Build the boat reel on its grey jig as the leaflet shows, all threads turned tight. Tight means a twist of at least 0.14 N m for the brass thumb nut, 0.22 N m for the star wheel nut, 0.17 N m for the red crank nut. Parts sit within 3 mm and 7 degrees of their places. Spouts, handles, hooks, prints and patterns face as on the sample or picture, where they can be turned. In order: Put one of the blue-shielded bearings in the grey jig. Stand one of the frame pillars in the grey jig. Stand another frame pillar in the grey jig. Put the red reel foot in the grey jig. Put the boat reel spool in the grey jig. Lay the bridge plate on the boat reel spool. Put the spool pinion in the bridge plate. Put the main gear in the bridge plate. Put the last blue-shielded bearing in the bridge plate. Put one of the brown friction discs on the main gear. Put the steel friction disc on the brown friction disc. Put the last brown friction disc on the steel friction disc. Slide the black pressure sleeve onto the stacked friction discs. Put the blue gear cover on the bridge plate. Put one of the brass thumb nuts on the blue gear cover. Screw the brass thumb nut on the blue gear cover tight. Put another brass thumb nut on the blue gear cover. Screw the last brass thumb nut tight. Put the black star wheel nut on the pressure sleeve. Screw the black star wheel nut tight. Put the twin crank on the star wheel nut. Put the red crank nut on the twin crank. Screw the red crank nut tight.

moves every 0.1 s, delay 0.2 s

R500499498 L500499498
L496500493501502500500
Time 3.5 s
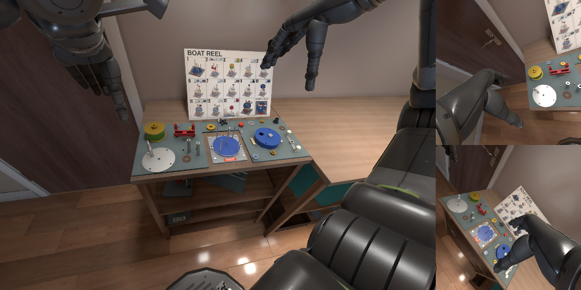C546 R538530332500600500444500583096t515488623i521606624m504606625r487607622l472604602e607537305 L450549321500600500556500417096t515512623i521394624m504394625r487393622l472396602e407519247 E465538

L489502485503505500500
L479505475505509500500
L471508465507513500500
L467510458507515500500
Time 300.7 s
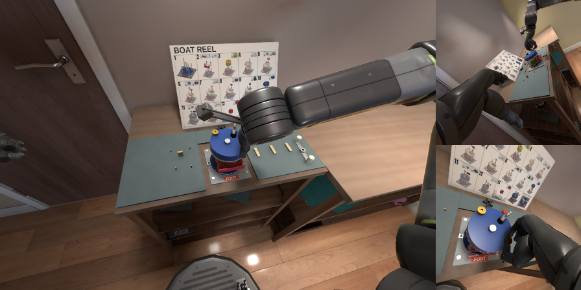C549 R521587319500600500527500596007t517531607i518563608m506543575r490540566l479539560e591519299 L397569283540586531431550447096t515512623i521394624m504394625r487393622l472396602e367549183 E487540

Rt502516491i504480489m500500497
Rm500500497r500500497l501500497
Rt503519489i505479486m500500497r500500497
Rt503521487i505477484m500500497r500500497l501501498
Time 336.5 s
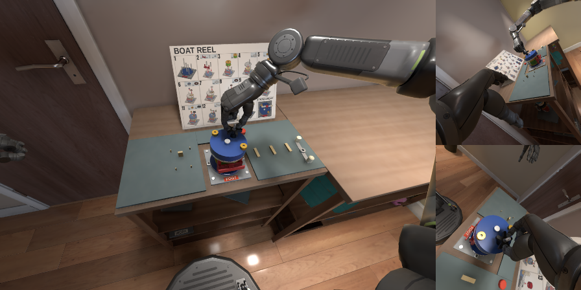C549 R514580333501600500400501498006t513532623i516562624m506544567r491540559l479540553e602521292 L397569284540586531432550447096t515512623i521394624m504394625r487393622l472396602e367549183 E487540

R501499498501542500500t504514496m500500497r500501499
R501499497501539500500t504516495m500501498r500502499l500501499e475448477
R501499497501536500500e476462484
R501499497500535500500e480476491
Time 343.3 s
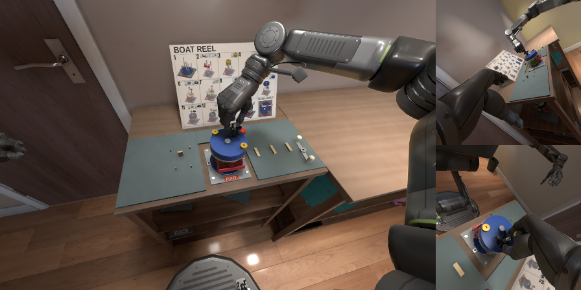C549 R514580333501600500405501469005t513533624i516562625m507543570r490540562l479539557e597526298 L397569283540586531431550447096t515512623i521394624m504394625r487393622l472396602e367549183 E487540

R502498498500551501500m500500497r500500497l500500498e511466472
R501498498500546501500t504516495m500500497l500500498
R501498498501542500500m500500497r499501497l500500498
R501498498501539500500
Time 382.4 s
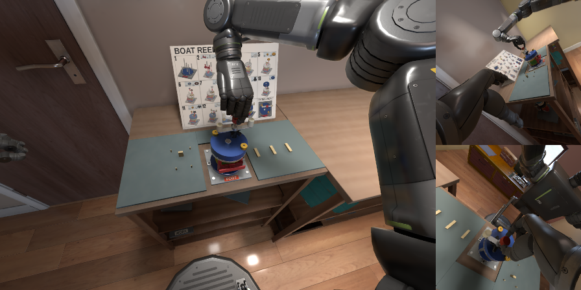C549 R514569332500600500531500405010t515530624i516565625m506545564r490542557l478541552e561517307 L398569284540586531431550447096t515512623i521394624m504394625r487393622l472396602e368549183 E487540

hold
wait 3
R501500499
R501502500
R501504500
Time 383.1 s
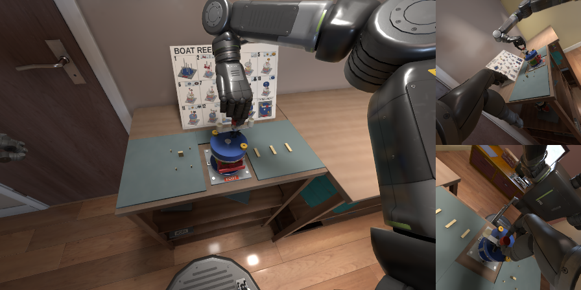C549 R514570331500600500531500405010t515530624i516565625m506545564r490542557l478541552e562517307 L397569284540586531432550447096t515512623i521394624m504394625r487393622l472396602e368549183 E487540

R501505500
R501505499
R501505499
R501504499
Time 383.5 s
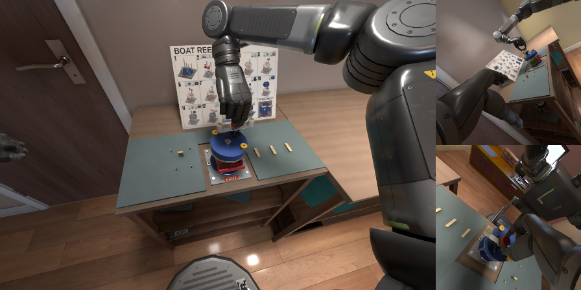C549 R514572332500600500531500405010t515530624i516565625m506545564r490542557l478541552e562518307 L397569284540586531432550447096t515512623i521394624m504394625r487393622l472396602e368549183 E487540

hold
hold
R501500499500512500500t502509498i501492497
R501500500500526500500t502514496i501486495e512499498
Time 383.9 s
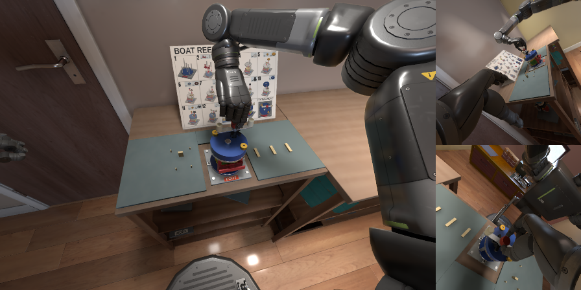C549 R514573332500600500531500405010t515530624i516565625m506545564r490542557l478541552e562519308 L397569284540586531431550447096t515512623i521394624m504394625r487393622l472396602e368549183 E487540

R502500500500543500500t502518495i502483495m500500499
R502499500500554500500r499501499l500501499e543511496
R502499499500561501500e557522495
R502500499500563501500e562526490
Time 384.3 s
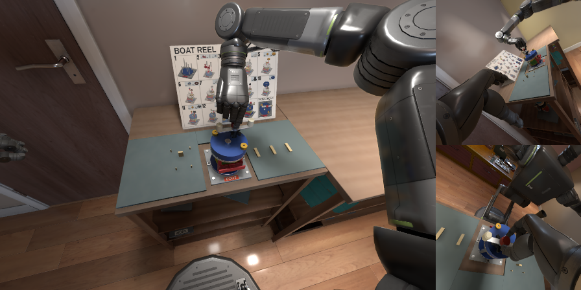C549 R514573332501600500482501402009t515530624i516564625m506545564r490543557l478541552e571520307 L397569284540586531432550447096t515512623i521394624m504394625r487393622l472396602e368549183 E487540

R502499499500563500500t503518494i502484494m500501499r500500499
R501499498500563500500e551499474
R501499498500562500500
R501499498500562501500e537481466
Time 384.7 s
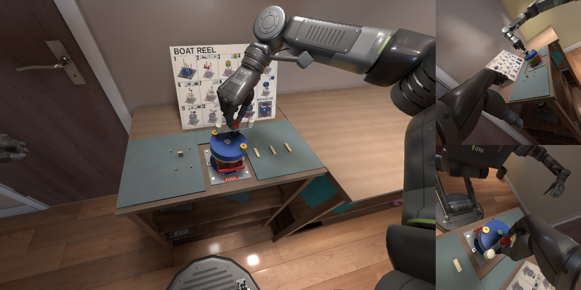C549 R514573332501600500415501447009t514530624i515563625m507545563r490543556l478542551e592525300 L397569284540586531431550447096t515512623i521394624m504394625r487393622l472396602e367549183 E487540

R501500498500558501500
R500499498501553501500e513467469
R500499498501549500500
R500499498500544500500
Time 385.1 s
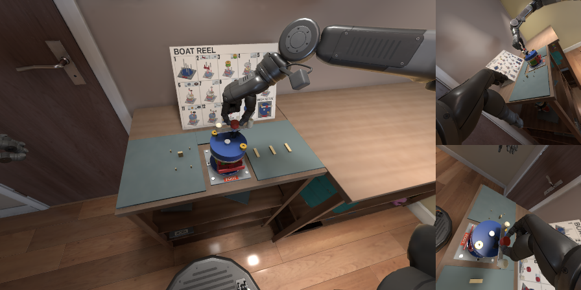C549 R514573332500600500403500522010t514530624i515563625m507545563r490543556l478542551e603517288 L397569284540586531431550447096t515512623i521394624m504394625r487393622l472396602e367549183 E487540

R500500498500542499500e476449476
R500500499500539499500e471453480
R500499499501539499500t507519494e471464487
R500500499501540499500e477481497
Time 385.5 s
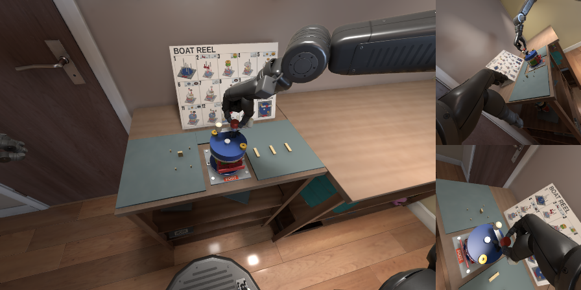C549 R514574332499600499434500575009t512530624i515563625m507545563r490543556l478542551e597500280 L397569284540587531431550447096t515512623i521394624m504394625r487393622l472396602e367549183 E487540

R500500499500542499500e478490506
R500500500500549499500e473498518
R500499500500557499500e466505528
R500499500501562498500e460513537
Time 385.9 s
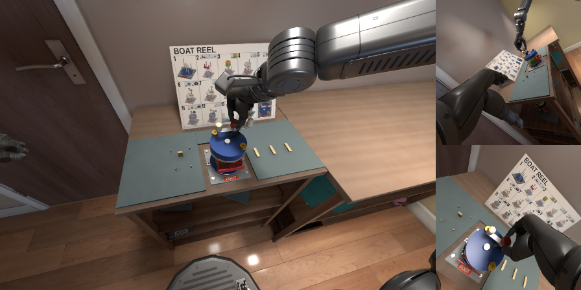C549 R514574332499600499487501599009t514530624i515564625m507545563r490543556l478542551e589496281 L397569284540587531431550447096t515512623i521394624m504394625r487393622l472396602e367549183 E487540

R500499500500564498500e453513535
R500499500500564498500
R500499500500564499500
R500499499500563498500e446498509
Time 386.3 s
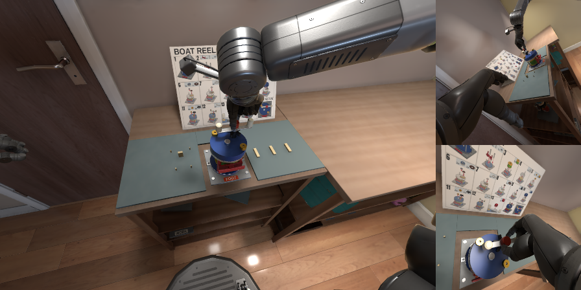C549 R514574332499600500565501576009t514531624i515564625m507545563r490543556l478542551e573499293 L397569284540587531431550447096t515512623i521394624m504394625r487393622l472396602e367549183 E487540

R500499500500560499500t504512497i502488497e452500506
R500499500500551499500t501503499i501496499
R500499500500537499500t499499500i500500499
R501497500499515499500t500498500i500501500
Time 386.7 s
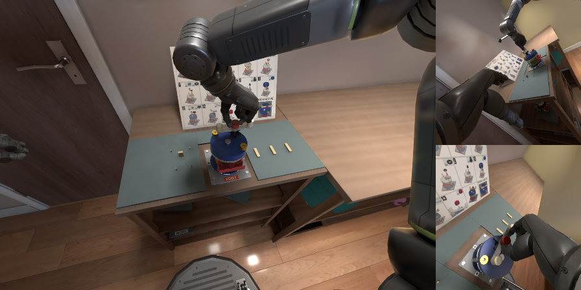C549 R514574332499600501598501519010t515531624i515565625m507545563r490543556l478542551e557499296 L397569284540586531432550447096t515512623i521394624m504394625r487393622l472396602e368549183 E487540

R501495500499496499500t500497500i500501500
R501493499500485500500t500497500i500501500
R501494498500480500500t500497500i500502500e508492493
R502496499500465500500e518491491
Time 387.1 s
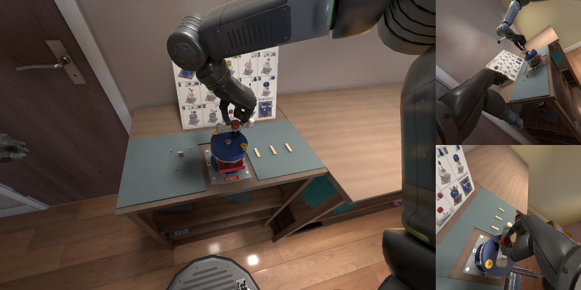C549 R514573332500600500599500513014t514528624i515568625m507545563r490543556l478542551e555500296 L398569284540586531431550447096t515512623i521394624m504394625r487393622l472396602e368549183 E487540

R502498500500449500500e532492490
R502499499501439500500t500498500m500499505r500499502l500500502
R502498499501438501500t501498500m500499506r500498506l501498505
R501499499500438500500i500501500m500500506r500499504l500499503e558512492
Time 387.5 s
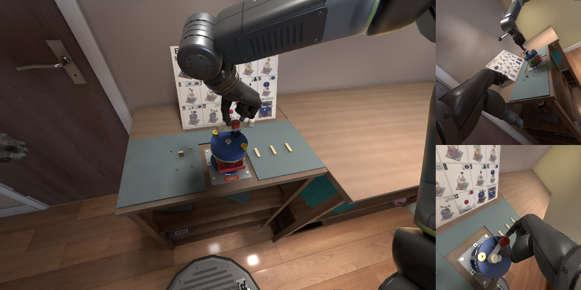C549 R514572332500600500575500566016t514526624i515569625m507545564r490543556l478542552e567497293 L398569284540586531432550447096t515512623i521394624m504394625r487393622l472396602e368549183 E487540

R501499500500437500500m500500503l501498505
R501499499500437500500m500500502r500500502e561527490
R501499499500438501500t500499500m500500502
R501499500500443501500m500500502r500500502l500500502e547534492
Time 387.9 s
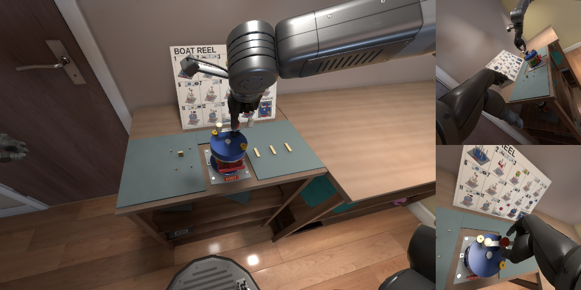C549 R514572332501600499501501600018t515524624i515570625m507544570r490541561l478539557e589504290 L397569284540586531432550447096t515512623i521394624m504394625r487393622l472396602e367549183 E487540

R502500501500447501500m500500502r500500502
R501500501500450501500m500500502r500500502
R501499500500451501500r500500502e520542507
R501499500500451500500m500500502e512547514
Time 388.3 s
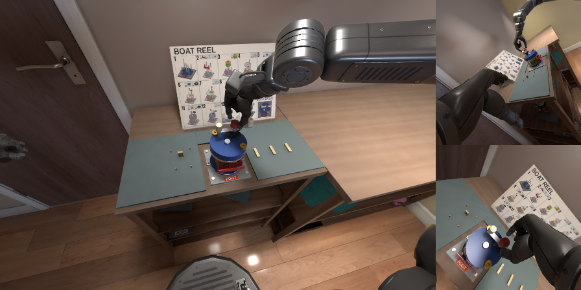C549 R513572332500600500435501576019t515524624i515570625m507544572r490541564l478539559e604517288 L397569284540586531431550447096t515512623i521394624m504394625r487393622l472396602e367549183 E487540

R502500500500449500500r500499501e502551521
R502500501500447500500r500499501e490546524
R502500500500443501500m500499501
R501499500500440501500
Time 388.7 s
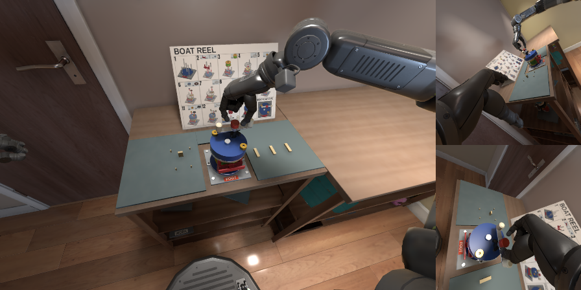C549 R514572332501600500402501519019t515524624i515570625m507544574r490540566l478539559e606535295 L397569284540586531431550447096t515512623i521394624m504394625r487393622l472396602e367549183 E487540

R500500499500437501500
R499501499501436500500e453505528
R500502499501436500500e449498525
R500501500501437500500
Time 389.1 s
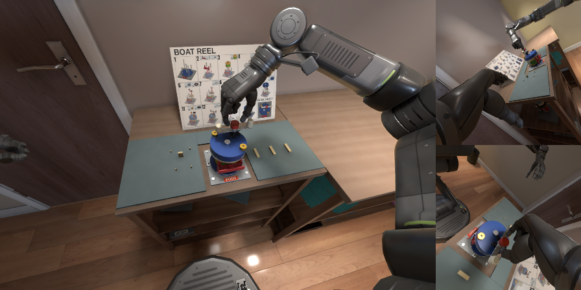C549 R514572332500600500425500434018t515524624i515570625m507543574r490540566l478539559e592542305 L397569284540587531431550447096t515512623i521394624m504394625r487393622l472396602e367549183 E487540

R501500500500442500500e450493516
R501501499501450499500e459483509
R501501499501455499500e465461500
R501500499501460499500t500505500i500494500e469452494
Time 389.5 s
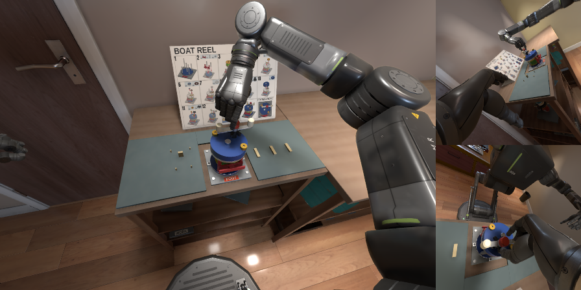C549 R514573332499600499489499401018t515524624i515570625m507543574r490540566l478539559e574539312 L397569284540586531431550447096t515512623i521394624m504394625r487393622l472396602e368549183 E487540

R502500500501465499500t500507501i500492501e470453490
R502500500501476500500t500504500i500496500m499500499e481470492
Rt500499500i500499500m499500500
Rt500504499i501493498m500500499
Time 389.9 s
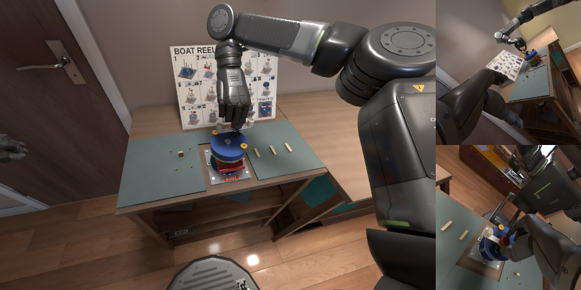C549 R514573332500600500530500405011t515528624i515566626m506543574r490540566l478539559e564523309 L397569284540586531432550447096t515512623i521394624m504394625r487393622l472396602e368549183 E487540

R502500500500500500500t501511497i502487496m500500497r500500497l501500498
R501499499t501510498i502488497
R501499499500504500500t501511497i502486496m500500497r500500497l501501497
R501499499500516500500t501513496i502485495m500500497r500500497
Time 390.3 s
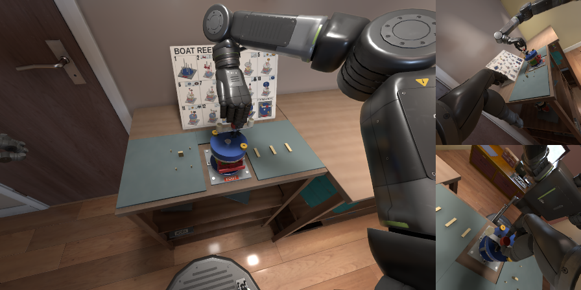C549 R514573332500600500531500405009t515529624i515564625m506543572r490540564l479539558e563522309 L398569284540586531431550447096t515512623i521394624m504394625r487393622l472396602e367549183 E487540

R501499500500531500500t501514496i502485495m500500497l501500498e518499496
R501499500500547500500t502514496m500500497r500500497l500500498
R501499500500557500500m500500497l500500498
R501500499500561500500t503516496i503483495m500500497r500501497l500500498e554513489
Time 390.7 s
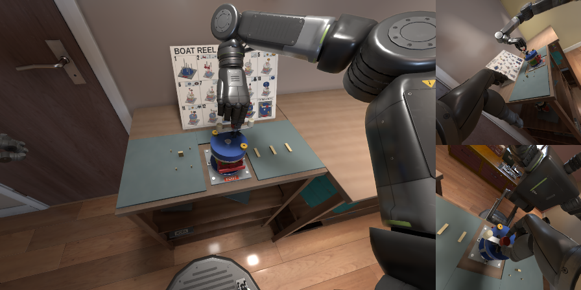C549 R514573332500600500495500400009t514529624i515563625m506544568r490540561l479540555e569522308 L397569284540586531431550447096t515512623i521394624m504394625r487393622l472396602e368549183 E487540

R502499499500562500500t503517495i503482494m500500497l500501498e559520486
R502499499500563501500m500500497r500501498l500501498
R501499499501563501500m500501498r500501498e552499472
R501499499501563500500
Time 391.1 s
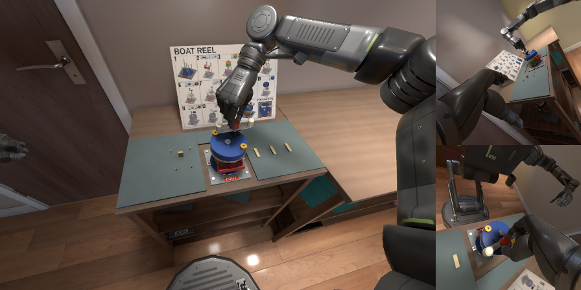C549 R514574332501600500417500444009t514529624i516563625m506544564r490541557l478541552e590527303 L397569284540586531432550447096t515512623i521394624m504394625r487393622l472396602e367549183 E487540

R501499499500561500500m500501499r499501499l500501499e534480467
R501500499500556501500
R501499498501551501500
R500499498501546501500e502466476
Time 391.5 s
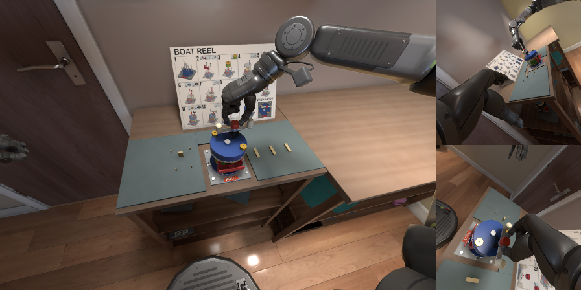C549 R514574332500600499402501519010t513529624i515563625m506545563r490542556l478542551e603521291 L397569284540586531432550447096t515512623i521394624m504394625r487393622l472396602e367549183 E487540

R500499498501543500500
R501499498500542500500t506518495r500501499e485461482
R501500498500541499500e484473491
R500500498500542499500e484486502
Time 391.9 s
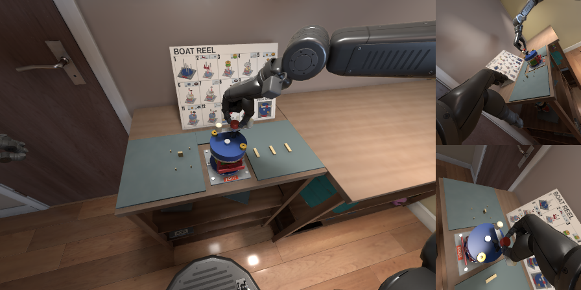C549 R514574332500600499423500564009t513529624i515563625m506545563r490542556l478542551e602508283 L397569284540587531431550447096t515512623i521394624m504394625r487393622l472396602e367549183 E487540

R500500498501543499500e482495511
R500500499501549499500e477500520
R500500499500555499500e464499525
R500500499500561499500
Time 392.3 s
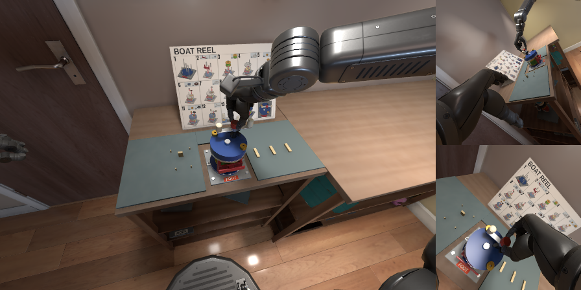C549 R514574332499600499471500596009t514530624i515563625m506545563r490543556l478542551e595505286 L397569284540587531431550447096t515512623i521394624m504394625r487393622l472396602e367549183 E487540

R500500499500563499500
R499499498500564498500e435481511
R499500499500563498500
R499500499500563498500e443495509
